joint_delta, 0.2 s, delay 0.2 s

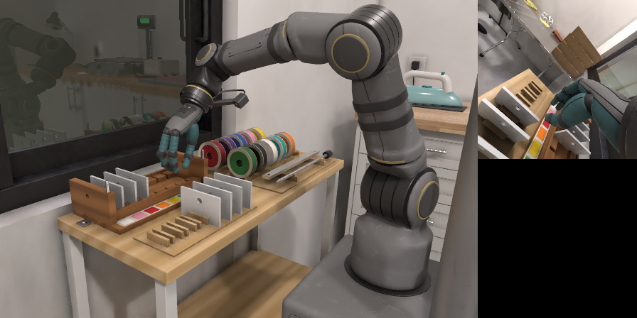R joints -73 21 -78 101 61 85 -108, 416 163 90, 1 7 -100, -1 100 7, 17, tips 13 24 104, 18 54 106, 3 54 105. Torso joints 423. Base. Camera -76 667 322, 55 -78 -30, -81 -58 2

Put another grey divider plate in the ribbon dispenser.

R223401287628420409506501t500500500i500500500m500500500 B500500500
